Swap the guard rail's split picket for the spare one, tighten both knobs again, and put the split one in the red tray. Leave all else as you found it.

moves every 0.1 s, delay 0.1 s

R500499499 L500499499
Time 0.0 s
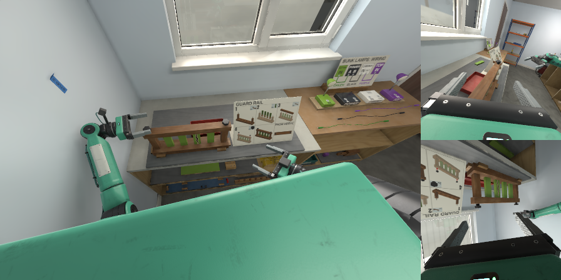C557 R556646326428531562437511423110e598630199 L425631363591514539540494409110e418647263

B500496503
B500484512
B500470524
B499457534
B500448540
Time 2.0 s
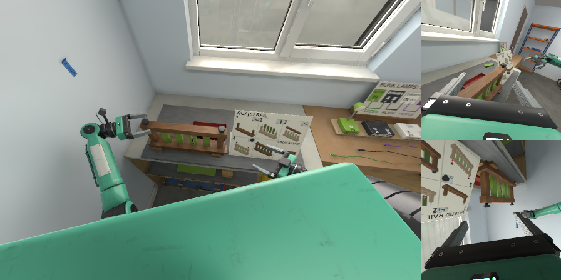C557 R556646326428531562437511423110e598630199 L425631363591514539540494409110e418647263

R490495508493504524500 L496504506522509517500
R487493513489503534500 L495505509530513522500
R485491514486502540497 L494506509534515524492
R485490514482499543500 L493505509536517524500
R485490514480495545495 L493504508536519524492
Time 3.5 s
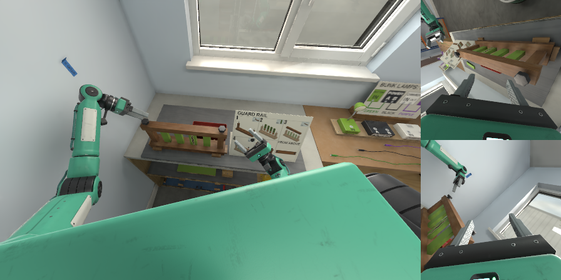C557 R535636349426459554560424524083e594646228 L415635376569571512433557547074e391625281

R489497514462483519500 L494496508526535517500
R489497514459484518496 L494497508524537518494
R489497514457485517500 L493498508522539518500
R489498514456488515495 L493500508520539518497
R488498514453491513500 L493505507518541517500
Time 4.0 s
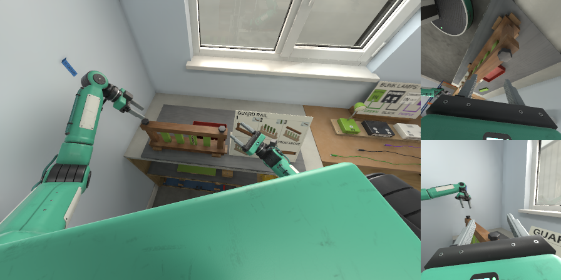C557 R529635357422475557561489579069e616638243 L411634381548587506476506597060e385614288

R487498513452494511496 L494509504516542517500
R488497512451498510500 L494511502514543517500
R489498510452501508497 L494513501511543517500
R490498508456504505500 L494513500509544517500
R492498507461506503500 L495514499506544516500
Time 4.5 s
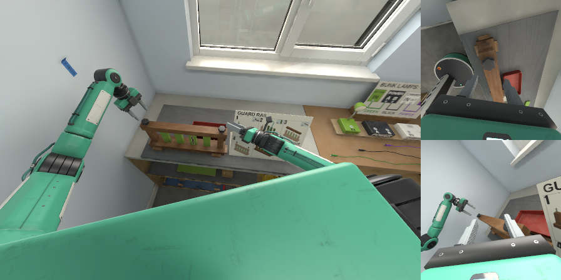C557 R523635364421513560552567554062e637617271 L408640384521598502555487582060e382606292

R493498505464508501500 L496512499503539515500
R493498505464511500500 L497510498501532512500
R492499505464513499500e490488537 L498505498501519507500
R492499504465515498497e484497535
R492499503467516496497e477506533
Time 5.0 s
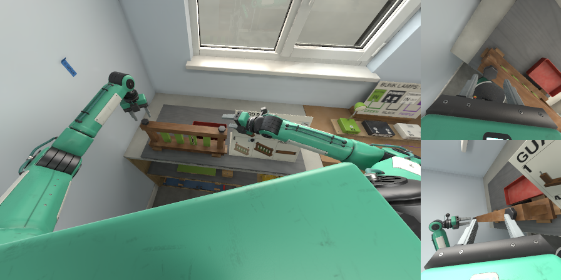C557 R519635368432552553554583488062e639602294 L406646383500600500592500539060e381602294

R492499503469518495500e471512533
R493500504471519493500e466513534
R494502503473520492500e463512534
R494504503474521490500e460510535
R495506502476522489500
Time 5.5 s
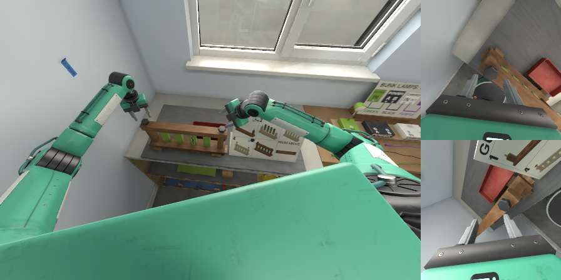C557 R515636370456583534546553429059e624607311 L407646383500600500592500540060e381602294

R497508501478522488500
R499511499479523486500
R501511498481523485500
R501511497483523485500
R502513497488524488500
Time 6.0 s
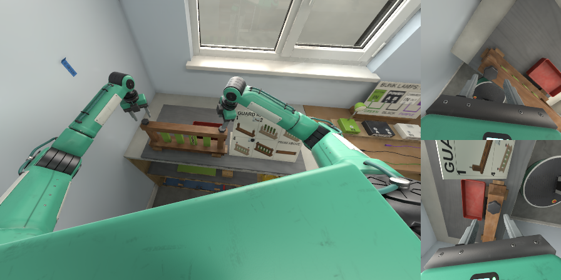C557 R515641371489599509516511402059e603610325 L407646383500600500592500540060e382602294

R501514498492525492500
R501509498496516496500
hold
hold
R501499499501500500500
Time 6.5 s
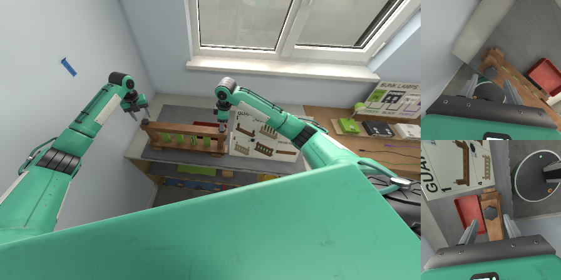C557 R515646370500600499488500401059e594613328 L407646383500600500592500540060e382602294

hold
hold
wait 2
R500498498 L501498498
hold
hold
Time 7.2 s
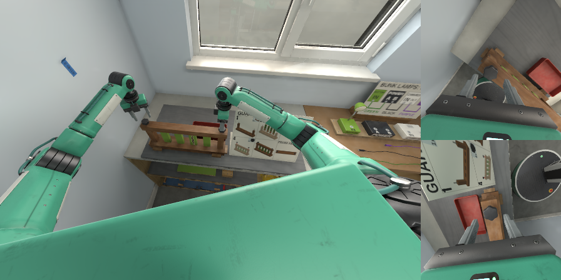C557 R515646370500600500488500401059e595613328 L407646383500600500592500540060e382602294

hold
R501510499e501500499 L498509500
R502520499500501500500 L497518500
R503521499 L498520500
R502516498 L500516500500500499500
R501514498 L501514499
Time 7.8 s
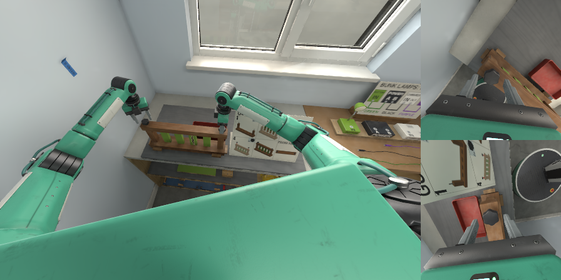C557 R515651370500600500487500401059e596615326 L406651383500600500592500540060e382604293

R500512499 L500512498500500500500
R500507499 L500507498
R500502499 L500501499
hold
R500499499500500500460 L500499499500500500460
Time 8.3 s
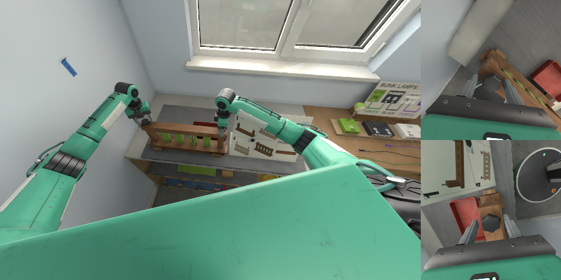C557 R516658370500600500487500401059e596617324 L406658383501600500592499540060e384606293

R500499499500500500460 L500499499500500500460
R500499499500500500460 L500499499500500500460
R500499499500500500464 L500498499500500500464
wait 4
L500498498
hold
hold
R500499498500479500500 L500497498500478500500
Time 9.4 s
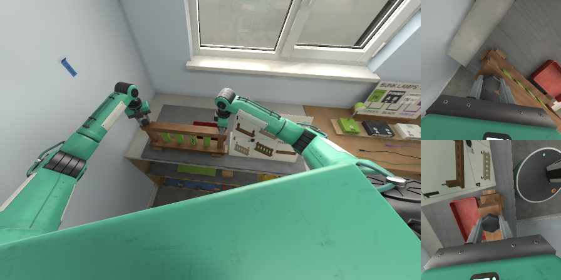C557 R516658370500600500487500401036e596617324 L406658383501600500592499540035e384606293

R500499498500457500500 L500497499500456500500
R500499498500448500500e506483511 L500497499500448500500
R500499498500448500500 L500497499500448501500
R500499498500449500500 L499497499500448500500
R500499498500448500500 L499497499500447500500
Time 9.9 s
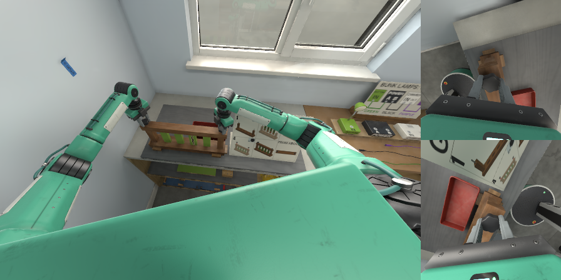C557 R516657370500600500555500416036e598610328 L406657383501600500543500590035e387610292

R500499498500447500500e503484509 L499497499499447500500
R500499499500449500500 L499497499499448500500
R500499499500449500500 L499497499499448500500
R501499499500448500500 L499496499499448500500
R500499499500447500500 L499496499499447500500
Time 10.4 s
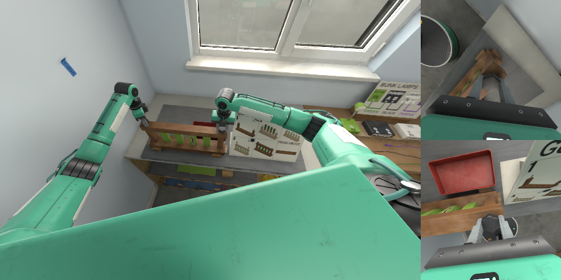C557 R516657370500600500600500499036e601603332 L406657384501600501448500586035e392615292

R500499498500448500500 L499496498499448500500
R501499498500448500500e500487507 L499496498499447500500
R501499498500448500500 L499496498499447499500
R501499498500448500500 L499496498499448499500
R500499498500447500500 L499496498499447499500
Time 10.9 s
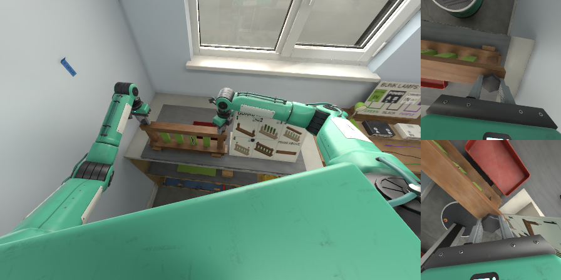C557 R516657370500600500556500583036e602596334 L406657383500600500400500504035e400621291

R500499498500447500500 L499496498499447499500
R500499498500448500500e498488506 L499496498500448499500
R500499498500448500500 L499496498500447499500
R500499498500448500500 L499496498500448499500
R500499498500448500500 L499496498500447499500
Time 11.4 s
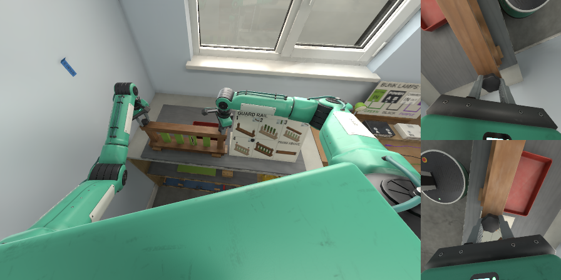C557 R516657370500600500462500593036e602590337 L406658383500600500442500419035e410625292

R500499498500448500500 L499496498500447499500
R500499498500448500500 L499496498500448500500
R500499498500448500500e497490505 L499496498500448500500
R500499498500449500500 L499496498500448500500
R500499498500447500500 L499496498500451500500
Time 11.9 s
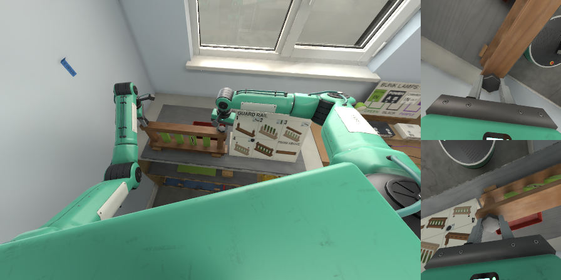C557 R515657370500600500402500521036e602586338 L406658383500600500536500407035e422627294

R500499498500447500500 L499496498500469499500
R500499498500451500500
R500499498500470500500
R501499498500490500500
hold
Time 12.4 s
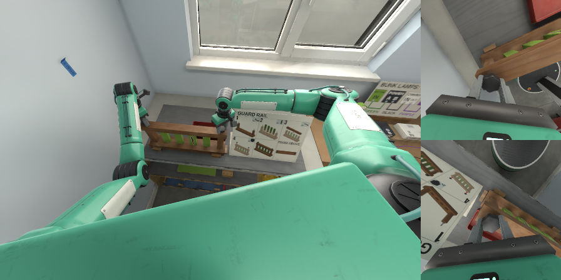C557 R515657370500600500420500440036e602582340 L406658383500600500574500433035e428627295

hold
R501499498500500500519 L498496499500500500519
hold
L499496498500501499500
L501500498
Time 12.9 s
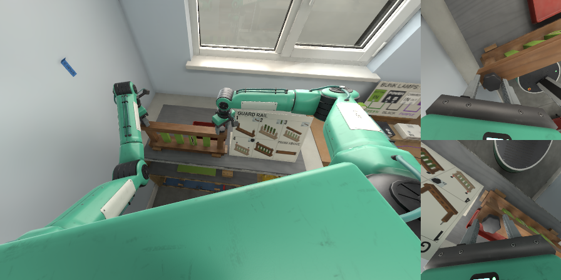C557 R516657370500600500421500439055e602582340 L405657383500600500575500434055e428626296

R499499500500504500500 L500501499500504500500
R499499499500523500500e497501501 L500500500500523500500
R499498499500543500500 L501499499500543500500
R499498499500552500500 L500499498500552500500
R500499498500553499500 L500499498500554500500
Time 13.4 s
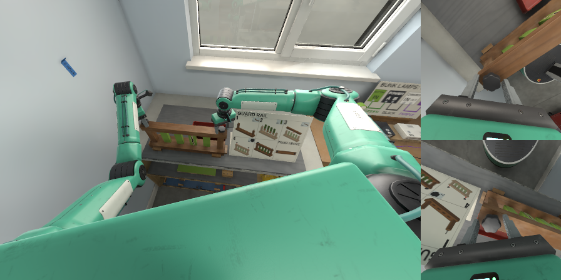C557 R516657370500600500405500467055e602583340 L405657383500600500549500413054e424626295

R500499498500553499500 L500499499500553499500e475495499
R499499499500553500500 L500499499500553499500
R499499499501554500500e498508498 L499499498500554499500
R500499499500554499500 L500499499501554499500
R500499499500553500500 L500499499501553499500
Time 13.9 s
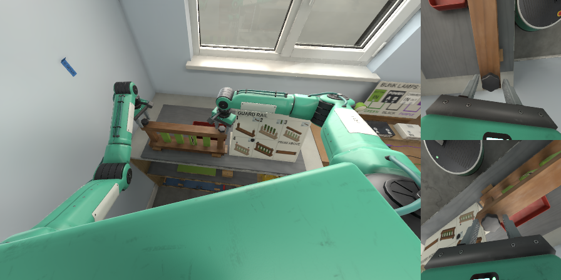C557 R516657370500600500422500563055e602588338 L406657383500600499452500412054e412625293

R500499499500553500500 L500499499500553500500
R500499498500553500500 L500499498500553500500
R500499498500553500500e497508498 L500499499500553500500
R500499499500553499500 L500499499500552499500
R500499499500554499500 L500499498500553499500
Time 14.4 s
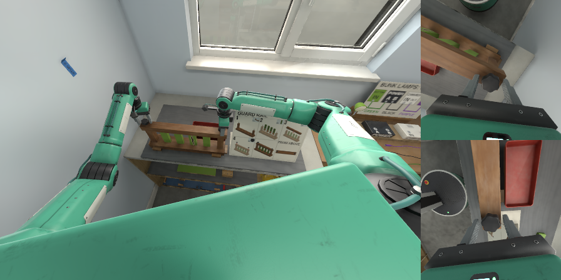C557 R516657370500600500501500600055e602593336 L406657383500600500401500484054e402621292

R499500499500553500500 L500499498501554500500
R500499499501552500500 L501499499501553500500
R501499499500553500500e497509497 L500499499500553500500
R500499498500554500500 L500498499500554500500
R500499499500554500500 L500499499500553499500
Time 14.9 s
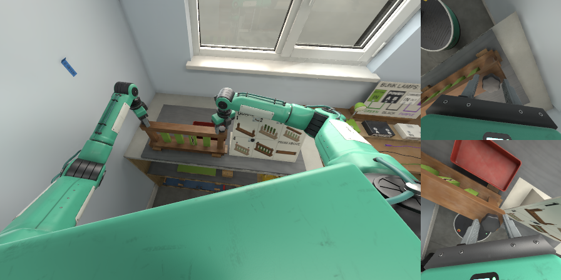C557 R516657370500600500590500544055e601599333 L406657383500600500441500581054e393616292

R500499499500553500500 L500499499500553499500
R500499499500553500500 L500499498500553500500
R500499499500553499500 L500499498501553500500
R500499499500553500500e494512495 L500498499501553500500
R500499499501554500500 L501499499500554500500
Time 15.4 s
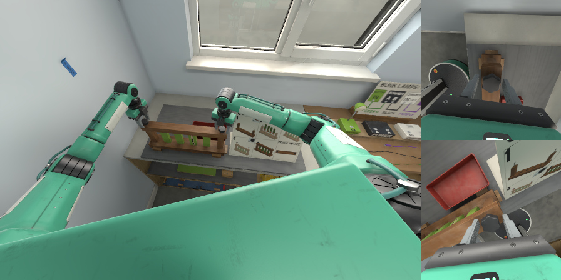C557 R516657370500600499590500456055e599607330 L406657383500600500527500596054e387610292

R500500498501554500500 L501499499500554500500
R500500498500550500500 L501499499500550499500
R500499499500531500500 L500498499500531499500
R500499499500511499500 L499498499500511500500
L500500498
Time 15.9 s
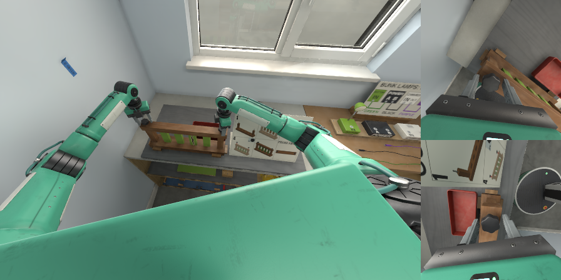C557 R516657370500600500515500401055e597614326 L406657384501600500595500532054e383605293

hold
R501499499500500500460 L501499498500500500460
R501499499500500500460 L500498499500500500460
R500499499500500500460 L500499499500500500460
R500499499500500500490 L500499499500500500490
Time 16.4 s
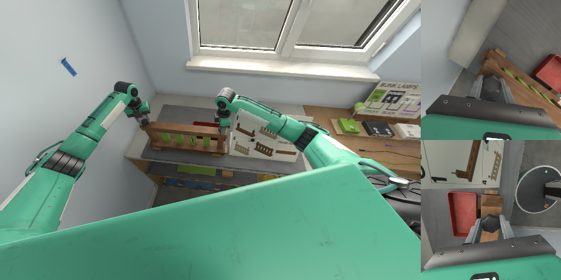C557 R516657370501600499513499401041e597614326 L406657383500600500595500531036e383605293

R500499499500496500490 L500499499500496500490
R500499499500478500490e503491506 L500499499500477500490
R500499499500458501500 L500499499500458500500
R500499499500448501500 L500498499500449500500
R500499498500446501500 L500498499500446500500
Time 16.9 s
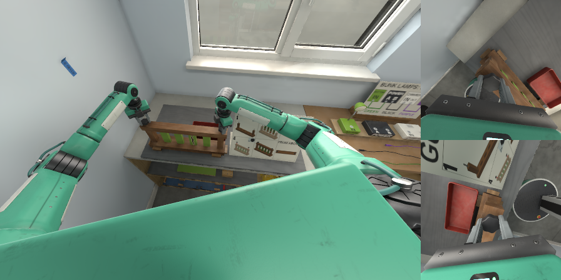C557 R516657370501600500544499410036e598611328 L406657383501600500580500559036e384607293

R500499498500446501500e504484508 L500498499500446500500
R500499498500447501500 L499498499500446500500
R500499498500446500500 L499498498500446500500
R500499498500446500500 L499498498500446500500
R501499498499446500500 L499498498500446500500
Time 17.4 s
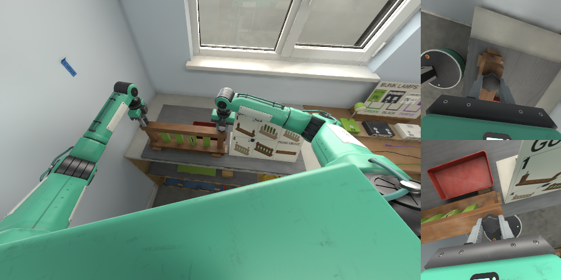C557 R515657370501600500599499489036e600603331 L406657383501600500493500600036e389613292

R501499498499447500500e501486507 L499498498499447500500
R501499498499448500500 L499498498499447500500
R501499498499446500500 L499498498499446500500
R501499498499446500500 L499498498499446500500
R501499498499447500500 L499498497499447500500
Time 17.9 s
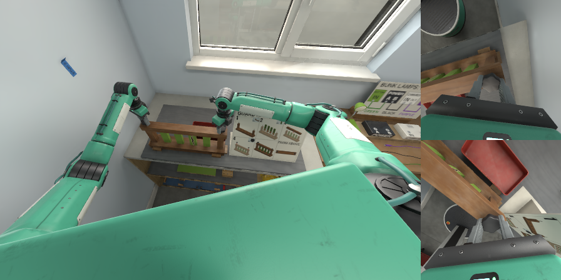C557 R515657370500600500562499579036e601597334 L406657383501600500411500546036e397618291

R501499498499447500500e500488506 L500497497499447500500
R502499499499447500500 L500497497499447500500
R502499499499447500500 L500497497499446499500
R501499499499448500500 L500497497499447499500
R501499499499447500500 L500497497499447499500
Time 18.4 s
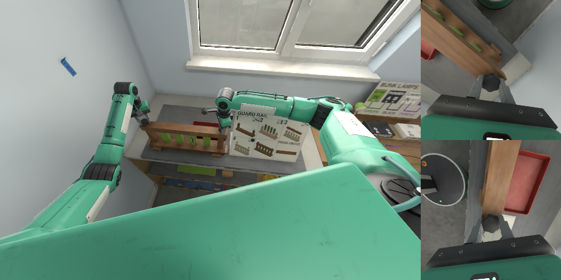C557 R516657370500600500467500594036e602591337 L406657383500600500413500450036e406623292

R501499499500446500500e498489505 L500497497499446499500
R501499499500446500500 L500497497500446499500
R501499500500446499500 L500497498500446499500
R501499500500448499500 L500497498500448499500
R501499500500447500500 L500497498500446499500
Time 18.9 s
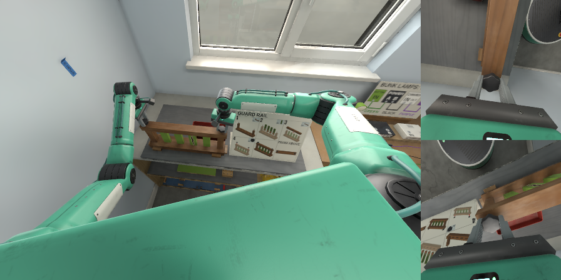C557 R515657370500600500403500522036e602586339 L406657383500600500495500400036e417626293

R501499500500446500500e496490505 L500497498500446499500e519498507
R500499500500450500500 L500497498500451500500
R500499500500469500500 L500497498500469500500
R500499500500489500500 L500497498500489500500
hold
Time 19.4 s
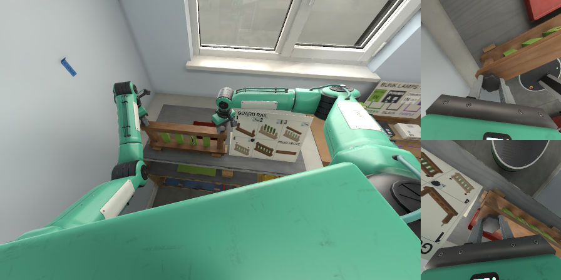C557 R516657370500600500420500440036e602581340 L406657383500600500573500432035e427627295

hold
R500499499500501500519 L500497498500501500519
hold
L500498499
hold
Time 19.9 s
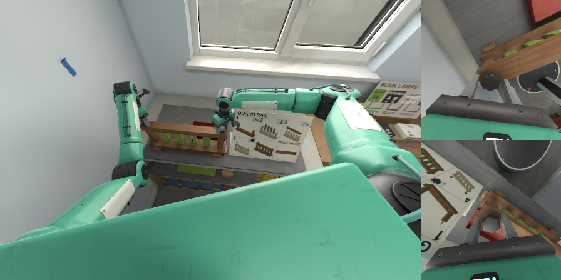C557 R516657370500600500421500439055e602581340 L406656383500600500574500433054e428627295

R499499500500504500500 L500499499500504500500
R499499499500522499500 L500499499500522500500
R499498498500542499500 L500499499500542500500
R499498499501552500500 L499499499500552500500
R500499499501553500500 L499499499500553499500
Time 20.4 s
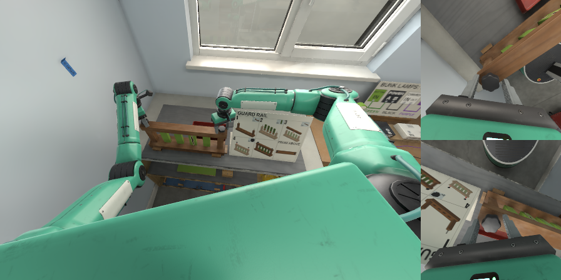C557 R516657370501600499405500468055e601583340 L406656383500600500549500413054e424626295

R500499499500553500500e497507499 L500499499501553499500
R500500499500554500500 L500499499501554499500
R500499499500553500500 L500499498500553500500
R500499498500553500500 L500499499500553500500
R500499498500553500500 L500499499500553499500e477490500
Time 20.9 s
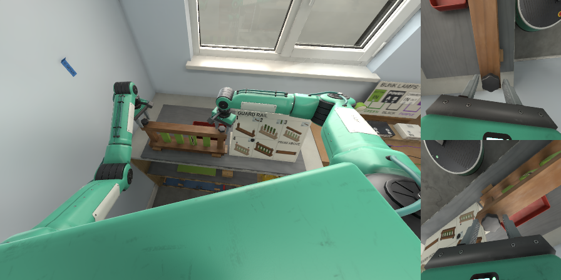C557 R516657370500600500422500563055e602588338 L406656383500600500452500412054e413625293

R499499499500554499500 L499500499500554499500
R499499499500553499500e496508499 L499499499500553500500
R499499499500554500500 L500499499500553500500
R500499499500554500500 L500499498500553499500
R501499498500553500500 L500499498501554499500
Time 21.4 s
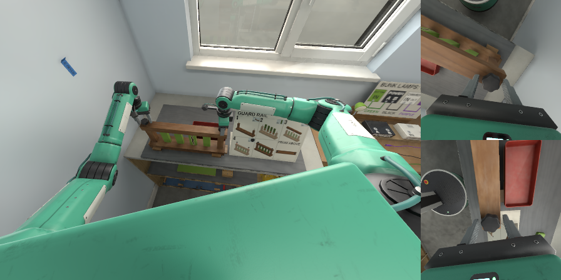C557 R516656370500600500511500599055e602593336 L406656383500600500400500493054e402621292

R500499498500553500500 L500499499501554500500
R500499499500553500500e496509497 L501499499500553500500
R500500499500554499500 L500499499500554500500
R500500499500554499500 L499499499500554500500
R500500499501553500500 L500499498500553499500
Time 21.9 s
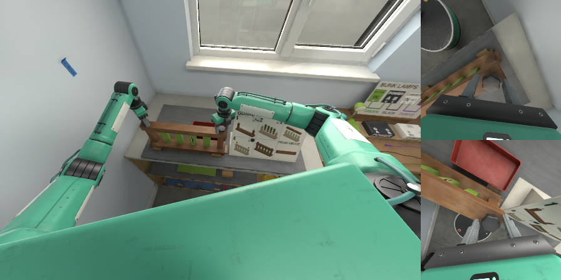C557 R516657370501600499590500543055e601599334 L406657384500600500441500581054e393615292

R500499499501553500500 L500498499500553499500
R500498498500553500500e495511496 L501499499500553500500
R500499499500554500500 L500499499501554500500
R500499500500554500500 L500499499501554499500
R500500499500554500500 L500499499500553499500
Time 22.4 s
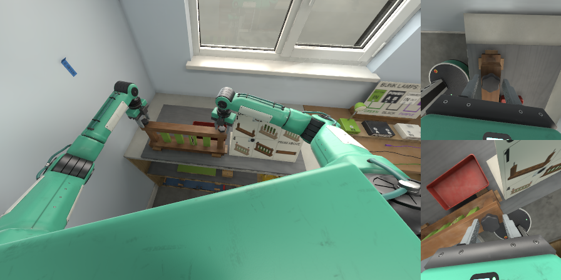C557 R516657370500600500585500447055e600606330 L406657384500600500537500593054e387609293

R500499498501553500500e494513494 L500499499500553500500
R500499498501549499500 L500500498501550500500
R501499499500531500500 L500499499501531500500
L500498499500511500500
hold
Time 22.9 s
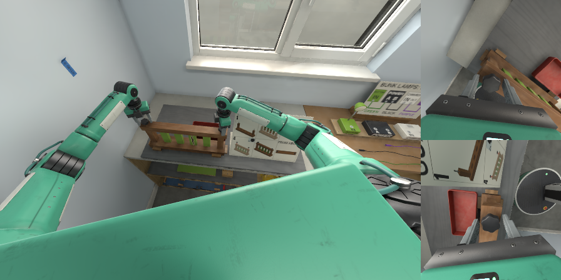C557 R516657370500600500515499401055e597613327 L405657384500600500595500532054e383605293

hold
R500499499500500500460 L500499498500500500460
R499499499500500500460 L500500498500500500460
R499499499500500500460 L500499499500500500460
R500499499500500500490
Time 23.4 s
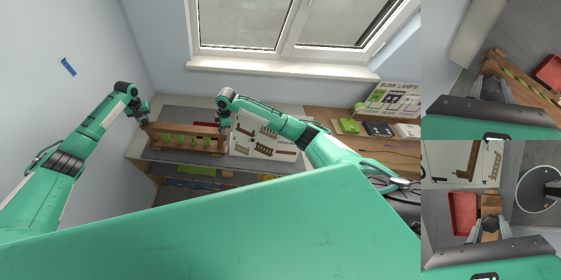C557 R516657370500600499513499401036e597613327 L406657384500600500595500531036e383605293

R500499499501496500490 L500499499500496500500
R500499499501478500490 L500499499500477500500
R499499499500458500500 L500499499500457500500
R499499498500448500500e504483510 L500499499500448500500
R500499498500446500500 L500499499500447500500
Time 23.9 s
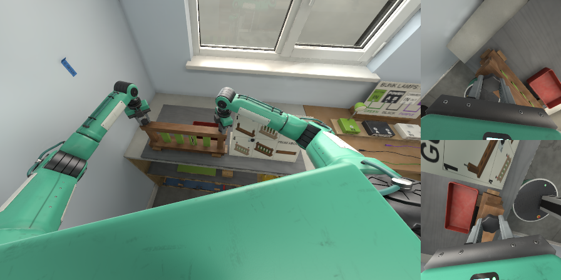C557 R516657370500600499544499410036e598611328 L405657384500600500580500560036e384606293

R500499498500447500500 L500499499500447500500
R500499498500447500500 L500499499500447500500
R500499498500446500500 L500499499500447500500
R500498497500446500500e502486507 L500499499500446500500
R500498497500446500500 L500499499500446500500
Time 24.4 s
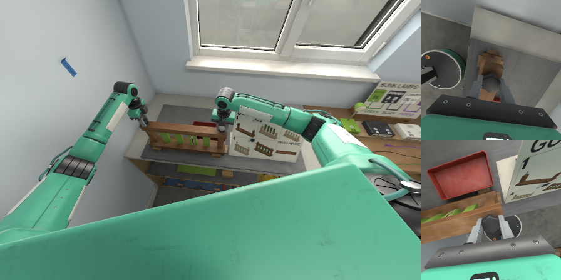C557 R516657370501600500599499489036e600603332 L406657383501600500493500600036e389612292

R500498498500446500500 L500499499500446500500
R501498498500446500500 L500498499500446500500
R501498498499447500500e501487506 L500498498500446500500
R501498498499447500500 L500498498500446500500
R501498498500446500500 L500498498499446500500
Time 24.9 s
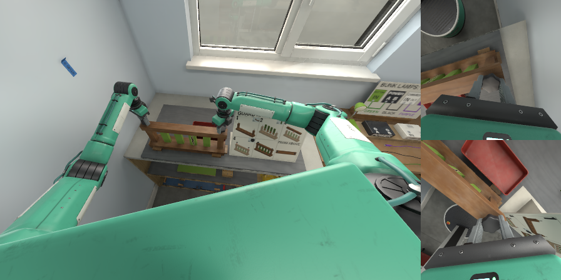C557 R515657370501600500562500578036e602596335 L406657383500600500412500547036e396618291

R501498498500446500500 L500498498499447500500
R502498498499447500500 L500498498500447499500
R502498499499447500500e499488506 L500498498500446499500
R502498499499447500500 L500498498500446499500
R502498499499446500500 L500498498500446499500
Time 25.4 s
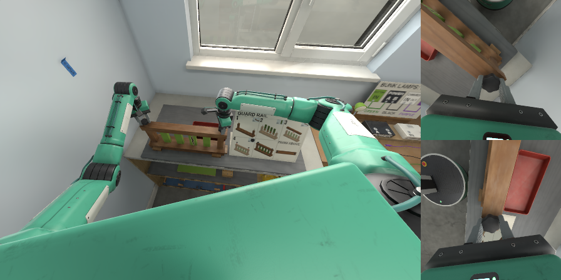C557 R515657370500600500467500594036e602590337 L406657383500600500413500451036e406623292

R502498499499446500500 L499498498500446499500
R501498499500446500500e497489505 L499498498500446499500
R501498499500448500500 L499498498500447500500
R501498500500447499500 L499498498500447500500
R501498500500447499500 L499498498500447500500
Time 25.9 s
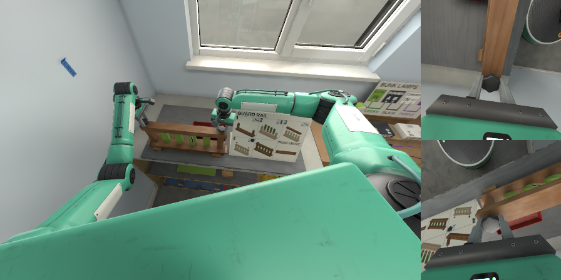C557 R515657369500600500403500522036e602585339 L406657383500600500496500400036e417626293

R501498499500447500500 L499498498500447500500e519498507
R500498499500450500500 L499498498500450500500
R500498499500468499500 L499498498500468500500
hold
hold
